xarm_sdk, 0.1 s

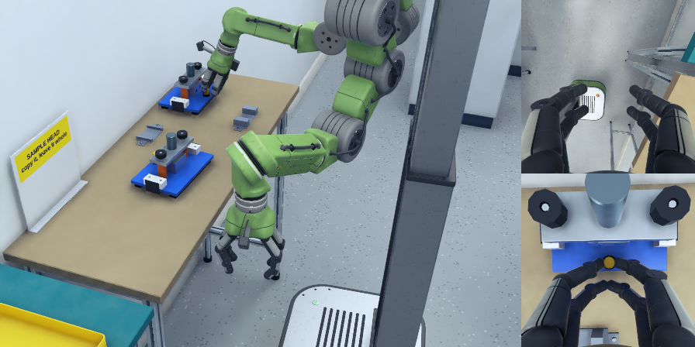R 552 -300 926, 33 -3 -94, -10 -100 0, 10, tips 18 -11 147, 18 15 146, -18 4 144, -18 -7 144. L 223 505 986, 0 0 -100, 100 6 0, 60, tips 18 38 147, 18 -38 147, -18 -38 147, -18 38 147. Base. Camera 10 1386 1836, 18 -80 -57, -97 -23 2
right.set_servo_cartesian([551.6, -299.7, 926.5, -179.9, -19.4, -5.7])
right.set_gripper_position(70)
right.move_thumb(18.4, -11.1, 146.8)
right.move_index(18.4, 15.3, 146.3)
right.move_middle(-18.4, 4.2, 143.7)
right.move_ring(-18.4, -7.3, 144.1)
left.set_servo_cartesian([223.5, 504.7, 985.9, -180.0, 0.0, 93.5])
left.set_gripper_position(405)
left.move_thumb(18.4, 38.1, 146.8)
left.move_index(18.4, -37.9, 146.9)
left.move_middle(-18.4, -37.9, 146.9)
left.move_ring(-18.4, 37.9, 146.8)
base.move(0.0, 0.0, 0.0)

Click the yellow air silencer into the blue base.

right.set_servo_cartesian([551.6, -299.7, 920.9, -179.9, -19.4, -5.7])
right.set_gripper_position(0)
right.move_thumb(18.4, 0.8, 141.8)
right.move_index(18.4, -1.8, 139.3)
right.move_middle(-18.4, -4.7, 139.0)
right.move_ring(-18.4, 0.8, 140.2)
left.set_servo_cartesian([223.3, 504.7, 985.9, -180.0, -0.1, 93.5])
left.set_gripper_position(407)
left.move_index(18.4, -38.2, 146.9)
left.move_middle(-18.4, -38.2, 146.9)
left.move_ring(-18.4, 38.3, 146.9)
base.move(-0.1, -0.1, 0.0)
